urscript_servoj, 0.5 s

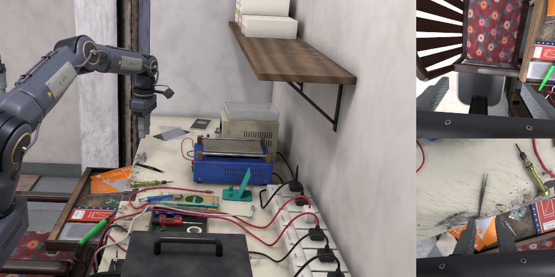R joints 10 65 -39 34 17 76 77, 637 -444 131, 1 -1 -100, -96 26 -1, 28. L joints -24 37 17 84 -27 76 49, 446 -13 294, 0 0 -100, 0 -100 0, 110. Torso joints 519. Camera -858 -594 651, 94 -4 -33, -2 -100 5
servoj([0.1699, 1.1384, -0.6773, 0.5961, 0.2958, 1.3325, 1.3493]) # right
rq_move(189) # right
servoj([-0.4182, 0.6404, 0.3048, 1.4594, -0.4648, 1.3272, 0.8590]) # left
rq_move(0) # left
set_torso([0.519])

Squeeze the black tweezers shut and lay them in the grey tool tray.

servoj([0.2330, 1.2766, -0.6827, 0.4483, 0.3396, 1.3232, 1.6156]) # right
